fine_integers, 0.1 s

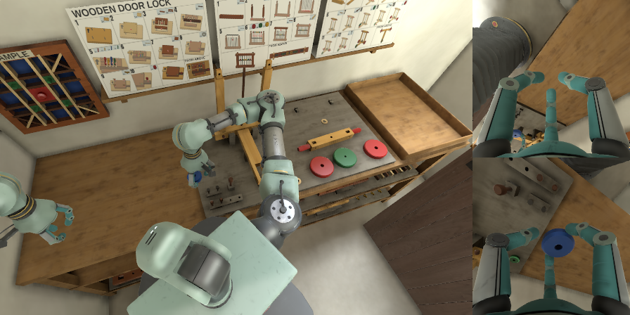R 391 -200 989, 0 0 -100, 43 90 0, 53, tips 0 -31 145, 33 15 146, -34 15 146. L 475 233 1073, 0 0 -100, 71 71 0, 27, tips 0 22 146, 19 -11 146, -19 -11 146. Base. Camera -32 9 1780, 40 -39 -83, -68 -73 2
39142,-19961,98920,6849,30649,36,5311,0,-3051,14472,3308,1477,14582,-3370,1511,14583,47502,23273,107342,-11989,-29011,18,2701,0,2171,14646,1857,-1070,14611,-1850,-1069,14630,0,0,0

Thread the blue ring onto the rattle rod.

39092,-19930,98954,6845,30643,41,3822,0,-3028,14464,2156,1268,14341,-2183,1267,14357,47436,23281,107372,-11991,-29011,12,2717,0,2179,14645,1820,-1041,14599,-1799,-1039,14631,371,599,78
